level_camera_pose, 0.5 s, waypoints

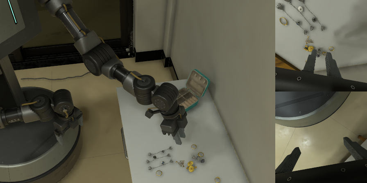R -275 1119 759, 0 100 0, 58 0 82, 110. L 169 978 641, 33 93 -18, 49 0 87, 24. Camera 1489, 1 75 67, 100 -1 0
R431780440500600500558500582110 L542745410533593482549500587024

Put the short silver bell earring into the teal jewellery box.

R431797440
